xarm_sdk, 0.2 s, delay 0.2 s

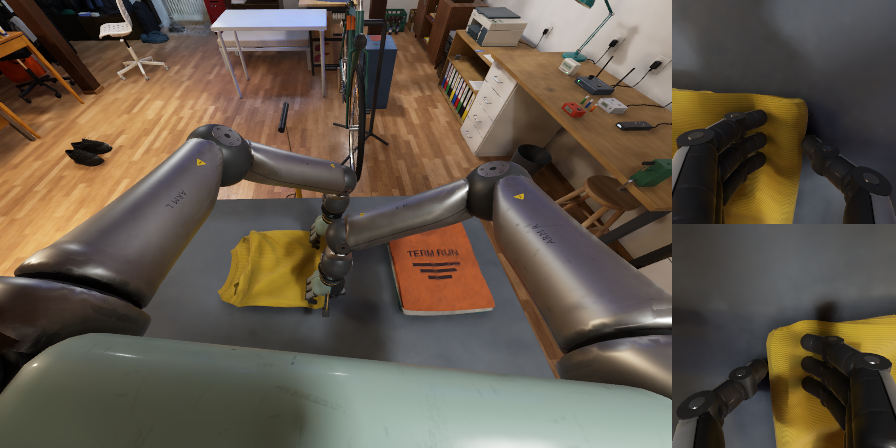R 353 66 22, -2 17 -99, -8 98 17, 31, tips 0 -25 145, 23 24 147, 0 24 147, -23 24 146. L 543 83 23, -1 17 -99, 7 -98 -17, 31, tips 0 25 145, 23 -24 147, 0 -24 147, -23 -24 147. Base. Head 5 55. Camera 127 6 736, 57 5 -82, 9 -100 0
right.set_servo_cartesian([352.6, 66.1, 21.9, 170.1, -0.5, -175.0])
right.set_gripper_position(211)
right.move_thumb(0.0, -25.1, 144.6)
right.move_index(23.0, 24.3, 146.5)
right.move_middle(0.0, 23.9, 146.7)
right.move_ring(-23.0, 23.7, 146.3)
left.set_servo_cartesian([543.1, 83.1, 22.7, -170.1, 0.1, 3.9])
left.set_gripper_position(210)
left.move_thumb(0.0, 25.3, 144.5)
left.move_index(23.0, -24.3, 146.6)
left.move_middle(0.0, -23.5, 146.7)
left.move_ring(-23.0, -23.9, 146.7)
base.move(0.0, 0.0, 0.0)
head.move(5.0, 54.9)

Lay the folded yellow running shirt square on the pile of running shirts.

right.set_servo_cartesian([352.7, 71.4, 20.1, 170.2, -0.6, -175.0])
right.set_gripper_position(132)
right.move_thumb(0.0, -18.9, 144.6)
right.move_index(23.0, 16.8, 146.6)
right.move_middle(0.0, 16.4, 146.7)
right.move_ring(-23.0, 17.1, 146.2)
left.set_servo_cartesian([542.8, 88.5, 21.9, -170.3, 0.2, 4.0])
left.set_gripper_position(57)
left.move_thumb(0.0, 19.4, 144.6)
left.move_index(23.0, -16.6, 146.6)
left.move_middle(0.0, -15.7, 146.8)
left.move_ring(-23.0, -16.0, 146.8)
